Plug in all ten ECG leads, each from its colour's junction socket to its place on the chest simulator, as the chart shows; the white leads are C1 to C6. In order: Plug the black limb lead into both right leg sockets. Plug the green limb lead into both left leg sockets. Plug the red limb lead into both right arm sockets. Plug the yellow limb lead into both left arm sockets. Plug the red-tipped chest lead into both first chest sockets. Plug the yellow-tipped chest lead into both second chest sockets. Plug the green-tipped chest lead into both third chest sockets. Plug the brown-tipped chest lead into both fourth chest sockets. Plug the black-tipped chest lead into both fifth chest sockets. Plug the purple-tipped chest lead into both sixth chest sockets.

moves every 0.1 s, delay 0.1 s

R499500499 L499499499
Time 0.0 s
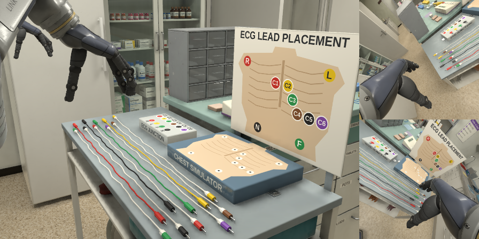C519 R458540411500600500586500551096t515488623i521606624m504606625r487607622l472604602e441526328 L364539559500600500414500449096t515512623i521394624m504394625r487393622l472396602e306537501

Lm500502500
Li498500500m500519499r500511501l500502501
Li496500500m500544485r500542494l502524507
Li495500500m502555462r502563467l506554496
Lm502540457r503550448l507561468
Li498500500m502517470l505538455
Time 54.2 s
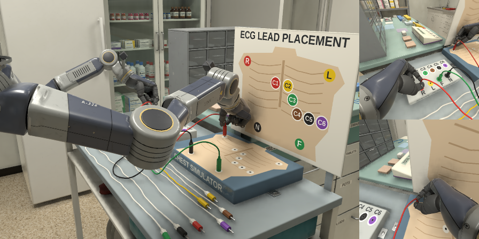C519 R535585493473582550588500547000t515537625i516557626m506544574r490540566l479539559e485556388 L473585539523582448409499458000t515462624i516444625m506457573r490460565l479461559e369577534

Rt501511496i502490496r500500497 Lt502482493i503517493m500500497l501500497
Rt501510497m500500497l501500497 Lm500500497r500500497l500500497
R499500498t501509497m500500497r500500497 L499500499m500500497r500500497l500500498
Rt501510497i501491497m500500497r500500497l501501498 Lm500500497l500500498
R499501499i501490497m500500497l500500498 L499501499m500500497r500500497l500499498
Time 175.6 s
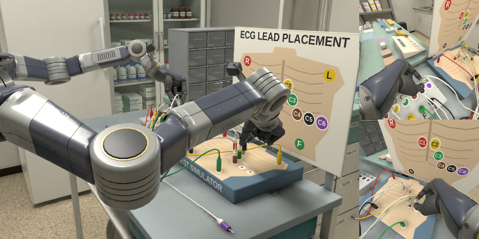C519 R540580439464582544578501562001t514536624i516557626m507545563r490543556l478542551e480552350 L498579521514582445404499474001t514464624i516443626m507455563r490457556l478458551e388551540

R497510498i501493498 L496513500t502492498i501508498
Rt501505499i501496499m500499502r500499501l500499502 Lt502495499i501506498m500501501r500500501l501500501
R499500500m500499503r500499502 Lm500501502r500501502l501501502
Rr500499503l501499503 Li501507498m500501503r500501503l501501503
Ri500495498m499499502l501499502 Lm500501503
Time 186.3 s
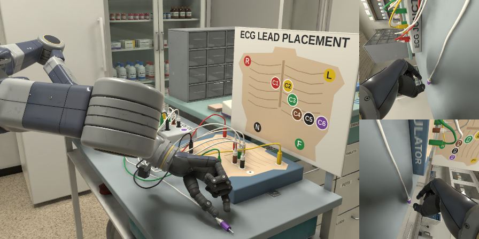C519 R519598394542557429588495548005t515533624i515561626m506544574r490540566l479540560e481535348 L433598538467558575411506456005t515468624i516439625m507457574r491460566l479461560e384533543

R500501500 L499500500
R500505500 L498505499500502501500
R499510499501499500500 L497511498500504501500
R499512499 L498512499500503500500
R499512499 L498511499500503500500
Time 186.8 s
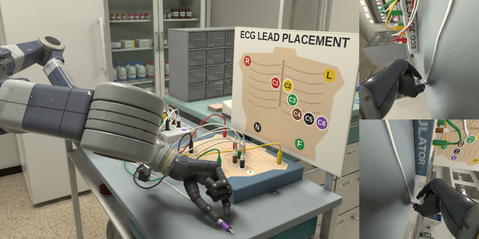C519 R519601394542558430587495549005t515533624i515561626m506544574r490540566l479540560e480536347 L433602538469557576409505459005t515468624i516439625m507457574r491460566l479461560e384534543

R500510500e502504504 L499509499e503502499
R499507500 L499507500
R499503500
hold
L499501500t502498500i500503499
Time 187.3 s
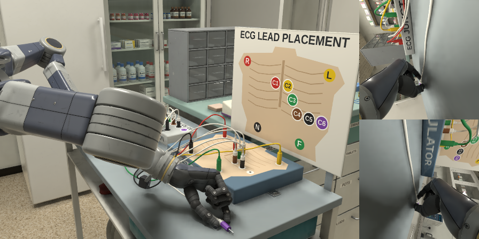C519 R519605394542558430587495549005t513533624i515561626m506544574r490540566l479540560e481538349 L433605538470557576408505460005t514467624i515438625m507456574r491460566l479461560e384536543

Lt502494499i501507498m500500498r499500498l500499498
Rt502503500i500495500 Lt503490497i502511497m500500497r500500497l501500497
Rt502504500i501494500 Lm500500497r500500497l501500497
Rt502505500i501494500 Lt502493498i501507498m500500497r500500497l501499497
R499501499500500500500t501503500i501492499 Lm500500497r500500497l501500498
Rt502503499i501493498r500500499 Li501507498m500500497r500500497l500500498
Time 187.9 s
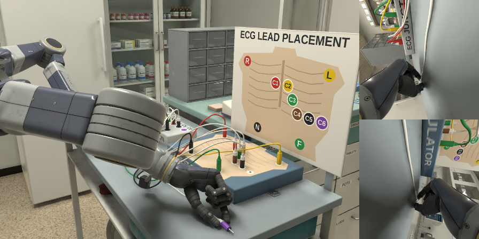C519 R520605395543557430587495549002t514535624i515559627m506544574r490540566l479540560e481538349 L433605538470557576408505460000t514464623i516442625m507456571r490460563l479461556e384536543

Rt502508497i502489496m500500498r500500497l500500498 Lm500500497r500500497l500500498
Rt502510496i502488495m500500497l501500497
Rt502510497m500500497r500500497 Lm500500497r500499497l500499498
Rt502510497i502488496m500500497r500500497l501501498
Rm500500497r500500497l500500498 Li501508497m500500497l500499498
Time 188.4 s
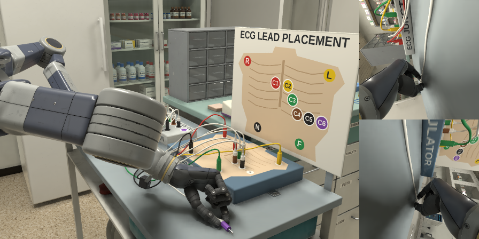C519 R520605394543557430587494549000t514536624i516557626m507544571r490540563l479540557e481538349 L433605538470557576408505460000t514464623i516442625m507456566r491460559l479460553e384536543

Lm500499498r499499499
R498500499m500500497r500500497l500500498 L499500499
R498494500 L499492497499500500500
R496486501501500501500m500500497r500501497l500501498 L498483495497500499500i501508498m500500499r500499499l500499499
R488479498506499504500t501507498i501491497m500500497l500501498 L490478490491501497500t501496499i501504499r500498499l500499500
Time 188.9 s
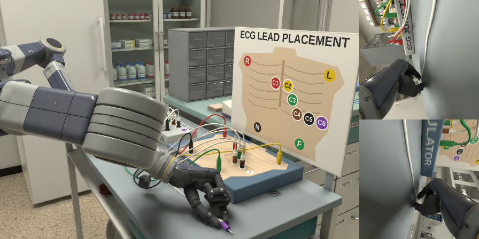C519 R519604395543557430587495549000t514536624i516557626m507544567r490540559l479540554e481538348 L433604537470558576408505461001t514464623i516442624m507455563r490459557l478459551e384535543

R480478493511499507500t501504499i501494498r500501499 L480478484485501495500t500498500i500502500m500500501r500499501l500500501e465484507
R473482488513499509500t501505499m500500501r500501501l500500501e476484465 L473482480484501494500m500501503r500500502l501501502e459487507
R469488486513498509500e471486462 L471487479483502495500r500501503l501501502e452490505
R469491485513498509500m500500502r500500502e465489461 L471489480483502495500t501496499i501504499e446491502
R470491485513498510500e459490461 L472487480483501495500t501495498i501505498r500500501e443491497
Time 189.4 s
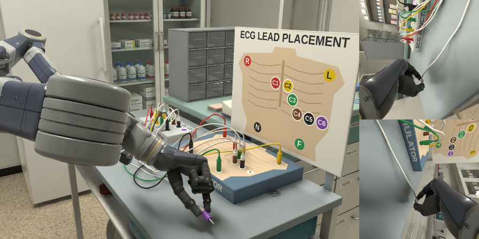C519 R508595391536574444586496550001t514534624i516557626m507544566r490542558l478541553e470530332 L423595528478577559408502462001t514465624i516441625m507456565r490458558l479459553e364528546

R470488486513499510500e453488463 L476479480483501495500t500494498i501506498m499499499r500499499l500500499e442488491
R471483488513499509500e448484468 L482470482484501495500t500495499i501505498r500499498e444485485
R476474492512499509500m500500501l501500501 L494461486486501496500i501506498
R483465499512499509500t501508498i501493498e455486482 L508455489487501496500t501493498i501507498m500500499r500500498l500499499
R494460507512498509500t501509498i501492498m499500500l501500500e470498489 L524460488487501496500t501492497e507506505
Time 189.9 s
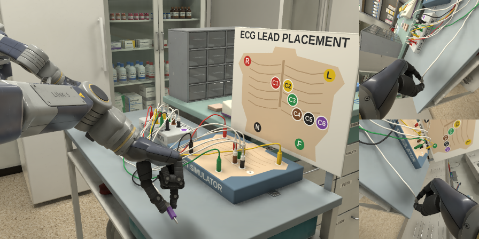C519 R492587385522591465585499552001t514534624i516557626m507544567r490541560l478541554e444522314 L413581517487593534407500464001t514465624i516442625m506455565r490457558l478459552e335521541

R505459513512498508500t501509497i501491497m500500498r499501499l500500499 L535469485487502496500m500500498e530513513
R517465521512498509500t501510497i502489497m500500497r499501498l500500498 L543481483486502496500t501492498i501509497r500499499e542507512
R525474525512499509500t501511497i502489496r500501497 L547490483487501496500t501494499i501507498
R531485527512499509500t501510497i502490497m500501498l500501498 L548495485487501496500t500497500i500504499m500500501
R534493527512498508500t501507498i501493498m500500499 L548497487487501496500t501495499i501505499r500501501l501501501
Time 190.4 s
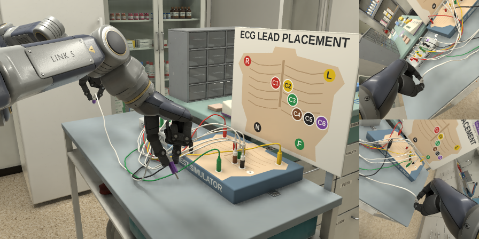C519 R496568395507599487584501555000t514535624i516557626m507544565r490542558l479541553e442520313 L433567508495599510406499467001t514465624i516443625m506455563r490457556l478458551e350523545

R535496527512498508500t501505498i501495498m500500501r500500501l500500501e534514517 L548497492488501495500t501493498i501506498e534512502
R536497527512499508500t501507498i501493498m500499502e532514519 L549498497488501495500i501507498e532514501
R536498526512499508500t501508498i501492498e531516520 L549498502487501495500t501492497i501508497r499499499l500499499e529517499
R536499526512499508500t501509497i501491497e530518522 L549499506487501495500t501491497m500500499e526519498
R537500526512499507500t501510497i501490496m500501499r500500499l500500499e529519525 L549500511488501495500t501490497i501509497e526519497
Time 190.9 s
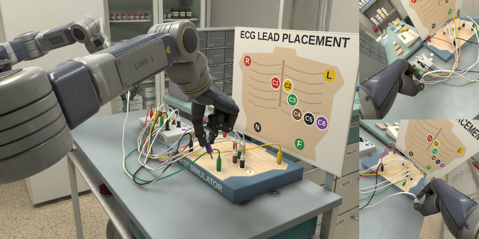C519 R516566411490599510582502558001t514535624i516557626m507544566r490542558l478541553e460528323 L461566504502599485405497469001t514464624i516442625m506455564r490458557l479459552e370531546

R537500526512499507500t502511497i502489496m500501498e528519528 L549501514488501495500e528520494
R537500525512499507500r499501498l500501498e527518531 L549500516487501495500e529521492
R536502525512499508500m500500498e525517533 L548501517487501495500e529518490
R533510523512499508500i501489496e522520534 L547506516488501494500e529517488
R529519520512499507500e517525532 L543512515488500494500
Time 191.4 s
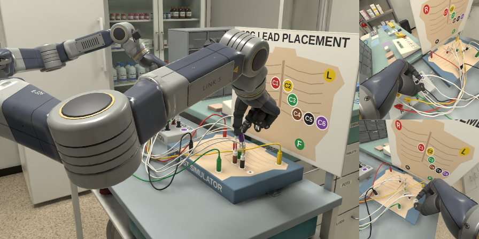C519 R536566426474592531580502560000t514536624i517557626m507545564r490543556l478542551e476537339 L489566510508592461404497472000t513464624i516442625m506455563r490457556l478458551e386541542

R517529511510499506500e508528521 L528526510489500495500
R504535503508500505500e500527508 L512538505491501496500
R497529499t502509497i502491497e497522502 L501535501494500497500
R496519498501500500500t501508498e497514501 L496525499
R497509498t501505499i501495499m500500501r500499501l501499501 L496513500t502493498i501508497
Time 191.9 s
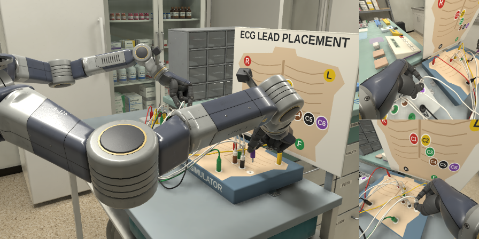C519 R544581432464582545579501562001t514535624i516557626m507545563r489543556l478542551e479551348 L503580513514582444403499474000t513464624i516442625m506455563r490457556l478458551e393554537

R499503499t501506498m500499502r500499502l501499502 L498504501t502495499i501505499m500500501
Rm500499503r500499503 Lt502496499i501504499m500500502r500501502l501501502
Ri500494498m500499503l501499502 Lm500501503r500501503
R498499500 Lm500501503l501501502
Lr500501502l500501502
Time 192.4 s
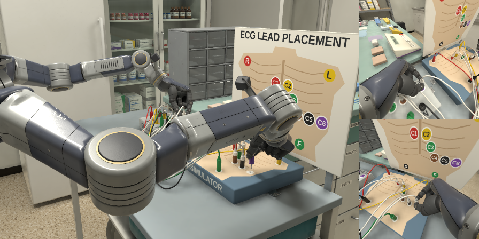C519 R544584432464582545578501562000t514535624i516558626m507544566r490542559l478541553e479553348 L502584513515582444404500474001t515465624i516442625m506456565r490458558l479459553e392556537

hold
hold
R499502499503500501500 L498504501496500498500
R499505499505500501500 L498508501492500496500
R498505499504500501500 L499508501494500497500
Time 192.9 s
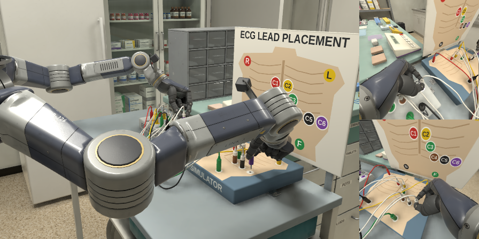C519 R544585432463580547578500562000t514535624i516557626m507544567r490542559l479540554e478554348 L502585513516579441404500474000t515465624i516442625m506456567r490459560l478460555e391558537

R498504500 L499505500
R499504500 L499504499499500500500
R499503501 L499503500
R498502501 L499502500
R498501500 L498502500
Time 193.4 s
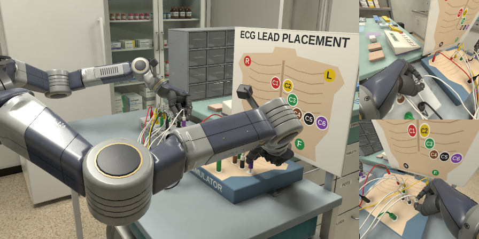C519 R544587432463579549578498562000t514535624i516557626m507544567r490542559l479540554e477557348 L502587513518576438404501474000t515465624i516442625m506456567r490459560l478460555e390562535

hold
hold
R499500500 Lt500494499i500505499m500500501
Lt501493498i501506498r500500499l501500499
Lt501492498i501507498m500499499r500499498l501499499
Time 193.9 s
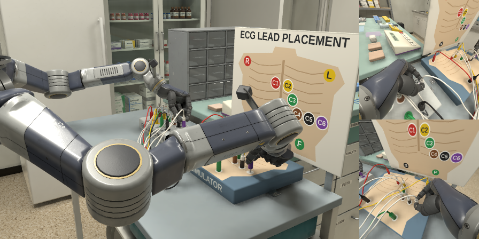C519 R543587432463579549578498562000t514535624i516557626m507544567r490542559l479540554e477557348 L502588513518576438404501474000t515464624i516442626m506456567r490459560l478460555e390563535

Lt501491497i501509497m500499498l501499498
Rt501507498i501492497m500500501r500500501 Lt501488496i501512496m500500497r500499498l500499498
R499500500t501509498i501491497m500500499r500500499 Lt501483494i502516494m500500498
Rm500501498l500501499 Lt502483494i503517493m500500498r500499498
R499501500r500501498 L499502500
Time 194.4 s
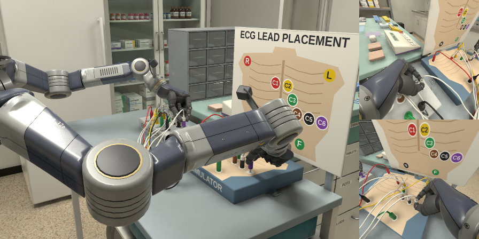C519 R543587432463579549578498562000t514535624i516557626m507544567r490542559l479540554e477557348 L502588513518576438404501474000t515464624i516443625m506456564r490458557l478459552e390563535

R499503500m500501498r500501498l500501498 L499503500m500499499l500499499
R499504500t501510497i502490497 L499504500
R499504501t501511496i502488496m500500498r500500498 L499504500
R499504501t501513495i502487495l500500499 L499505499
R499505500t501515495i502485495r500501499 L500505499
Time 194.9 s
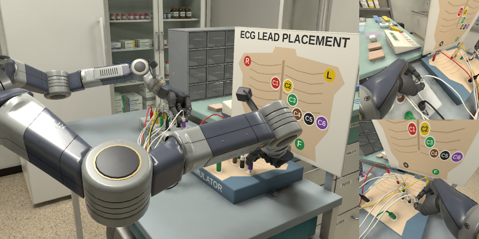C519 R543588432463579549578498562000t515536624i516557626m507545564r490542557l478541552e477557348 L502588513518576438404501474000t516464624i516444625m506455563r490457556l478458551e390563535

Rt501516494i503484494
Rt502518494i503482493 L499503500
hold
hold
Rm500500499
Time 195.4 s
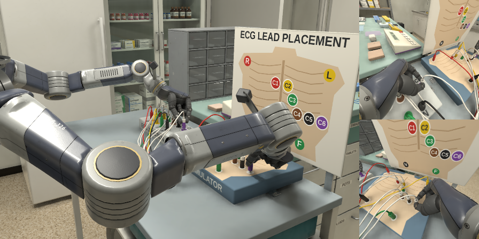C519 R543589432463579549578498562000t514536624i516557626m507545563r490543556l478541551e477558348 L502589513518576438404501474000t516464624i516444625m506455563r490457556l478458551e390563535

hold
Rt501513496i502486495 Li503515494
R499500500t500504499i501495499m500500501 L499500499t500487496i502511496m500500502r500501502l501501501
R499498500t500499500i500501500 L499498499t499496499i500502499m500501504r500504504l501502505
R498495501498501500500t500498500i500502500 L499495499502500501500t499502500i499496500m500501506r500502508
R498492501498501499500t500497500i499503500 L499491498505500502500t499503500i499496500m500501508r500501507
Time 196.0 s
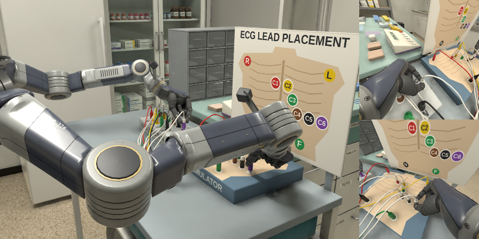C519 R544588432463579549578499562002t514534624i516558626m507545563r490543556l478541551e477558348 L502589513517577438404500474001t515465624i516442625m507455566r490460559l479460554e390563535

R497489501498501498500 L499488497506499502500t500503500i500497500l500500502
R497489502497501499500i500502500 L498488497505499501500m500501504r500500502l500500502
Rt501500500i500502499m500500502r500498503l500500503 L498493499503500501500m500500502r500500502
Ri500501499m500497505r500499503l500499503 L499497500r500500501l500500502
Rm500499504r500498506l501498506
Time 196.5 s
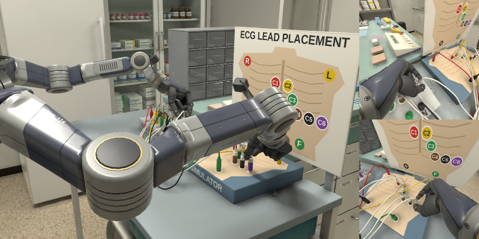C519 R543585432465582546579500561006t514532624i516561626m507545565r490542558l478541553e478554347 L502585513515582445404500473005t515468624i516438625m507457574r490460566l478460558e391558536

R499499500m500498505r500499503
Rl500500503 Ll501501501
Rm499499504r500500502l500500502
hold
Rr500500502
Rt500504500i500496500m500502502r500499503l501500501 Lt500496500i500503500
R498499500t500505500 Lt500495500i500504500
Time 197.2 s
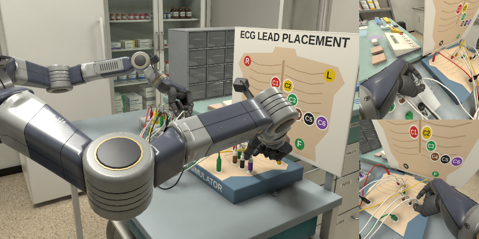C519 R543585433465582546579500561004t515532624i516561625m506542572r490541564l478539559e478554348 L502585512515582445404500473005t515468624i516438625m507456574r490460566l479461560e391558536

Rt500505500i500495500 L499499500t500495500
Rt500503499i500497499 Lt500499500i500501500
Rt501509497i502490497m500500498r500501498l500500498 Lt501494498i501505498m500500499r500500499l500500499
Rt500503499i500497499m500499500r500501500l500499500 L499500500t500499500i500502500m499500500r499500500l500501500
Rt501508498i501492498m500500498r500500498l500500499 Lt500494499i500505499r500500499l500500499
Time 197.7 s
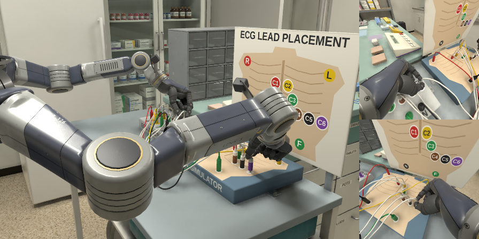C519 R543585432465582546579500561000t515538624i516555625m506544574r490540566l479539559e478554347 L502585513515582445404500473000t515462624i516443625m507456574r490460566l479461559e392558536

Rt501514495i502487495m500500497r500500497l500500497 Lt501488496i502511496m500500497r500500497l500499498
Rt502515494i503485494m500500497l501501497 Lt502481492i503517492l501500497
Rt501513495i502487495m500500497r500500497 Lt501484494i502515494r500500497l501500497
R499500500t501511496i502489496m500500497r500500497l501501498 Lt501486495i502514495m500500497r500500497l501499498
Ri501490496m500500497l500500498 L499500500t501485495m500500497l500500498
